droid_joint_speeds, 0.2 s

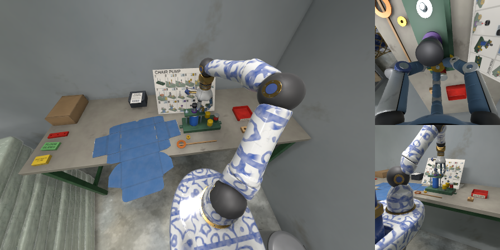R joints -133 -35 -120 93 -32 71 64, 533 -40 158, 1 0 -100, 72 -69 0, 20, tips 0 -18 146, 15 11 146, -17 7 146. Torso joints 481. Base. Head -10 51. Camera 15 138 679, 61 -11 -78, -17 -99 0

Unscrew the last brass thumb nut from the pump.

[0.04, -0.06, 0.10, -0.01, -0.08, 0.06, -0.38, 0.96, 0.000, 0.000, 0.000, 0.004, -0.006, -0.001, 0.007, 0.005, -0.003, 0.000, 0.000, 0.000, 0.00, 0.00, 0.00]
